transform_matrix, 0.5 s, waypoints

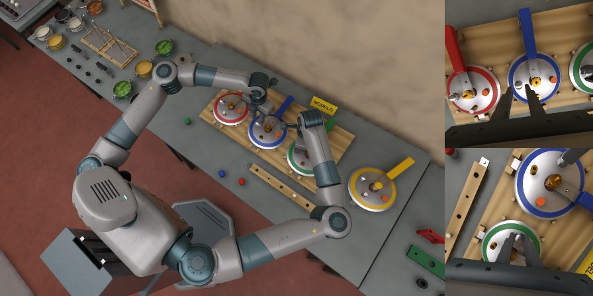R 667 -250 901, 0 0 -100, 94 35 0, 26. L 668 -35 937, 0 0 -100, -4 -100 0, 34. Base. Camera 216 -345 1961, 22 32 -92, 61 -78 -12
right matrix: -0.347 0.938 -0.002 0.667 0.938 0.347 0.005 -0.250 0.005 0.000 -1.000 0.901; gripper: 0.026
left matrix: 0.999 -0.044 0.001 0.668 -0.044 -0.999 -0.004 -0.035 0.001 0.004 -1.000 0.937; gripper: 0.034
base: 0.000 0.000 0.000

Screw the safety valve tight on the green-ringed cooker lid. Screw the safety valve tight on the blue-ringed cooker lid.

right matrix: -0.345 0.939 -0.003 0.667 0.939 0.345 0.004 -0.250 0.005 -0.002 -1.000 0.901; gripper: 0.000
left matrix: 0.999 -0.045 0.000 0.668 -0.045 -0.999 -0.004 -0.034 0.000 0.004 -1.000 0.963
